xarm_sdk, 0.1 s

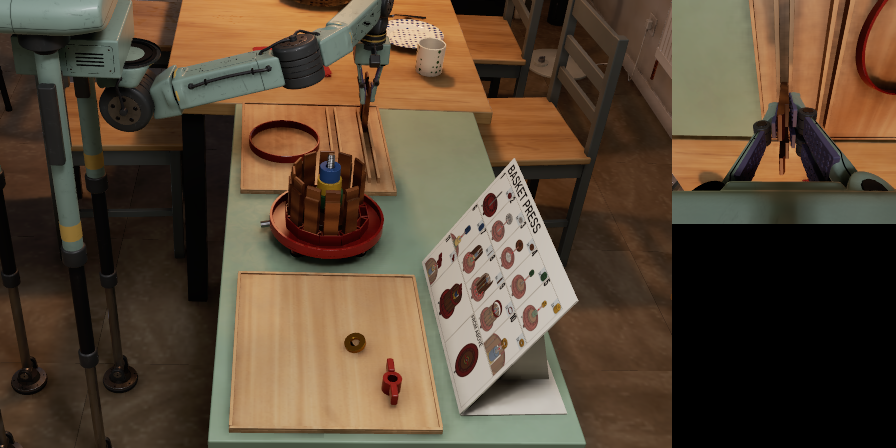R 756 307 110, 0 0 -100, -100 -2 0, 11. Base. Camera 525 -1712 1187, 7 80 -59, 100 -4 7
arm.set_servo_cartesian([755.6, 307.5, 110.0, -179.8, 0.1, -88.6])
arm.set_gripper_position(80)
base.move(0.0, 0.0, 0.0)

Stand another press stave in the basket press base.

arm.set_servo_cartesian([755.6, 307.5, 117.0, -179.8, 0.2, -88.6])
arm.set_gripper_position(1)
